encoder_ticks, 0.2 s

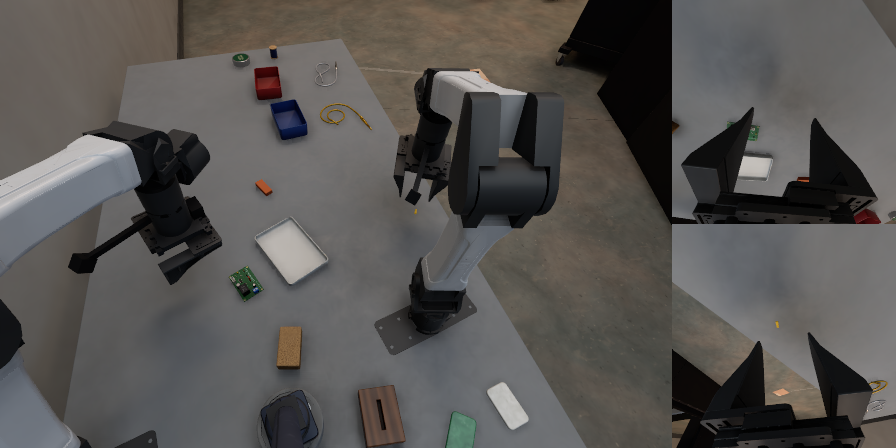R joints -26 -4 116 60 91 11, 279 -403 85, 12 -8 -99, 60 80 1, 60. L joints 43 20 85 77 96 -33, 320 112 108, 5 10 -99, 97 23 8, 75. Camera -93 -32 637, 54 -26 -80, -43 -90 0
1749,1997,3371,2727,3084,2170,60,2542,2274,3017,2921,3144,1676,75

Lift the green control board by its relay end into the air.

1694,2019,3373,2688,3078,2149,59,2578,2265,3035,2908,3153,1623,75
